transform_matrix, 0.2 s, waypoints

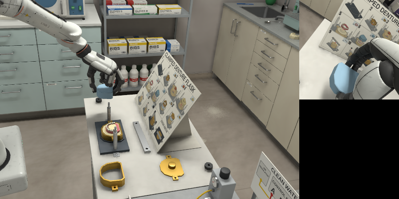R 557 245 141, 0 0 -100, 95 -31 0, 66, tips 22 22 177, 34 109 178, 9 109 178, -14 58 82, -31 58 74. Base. Camera 225 -909 824, 37 77 -52, 91 -40 6
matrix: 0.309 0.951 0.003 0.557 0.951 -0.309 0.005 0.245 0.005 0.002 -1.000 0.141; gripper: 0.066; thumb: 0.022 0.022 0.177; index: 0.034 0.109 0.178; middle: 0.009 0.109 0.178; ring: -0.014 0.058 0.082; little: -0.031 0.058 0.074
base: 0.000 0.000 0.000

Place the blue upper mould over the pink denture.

matrix: 0.337 0.942 0.002 0.546 0.942 -0.337 -0.002 0.196 -0.002 0.002 -1.000 0.171; gripper: 0.052; thumb: 0.022 0.039 0.175; index: 0.033 0.099 0.177; middle: 0.009 0.099 0.175; ring: -0.014 0.059 0.080; little: -0.031 0.059 0.073
base: 0.000 0.000 -0.001
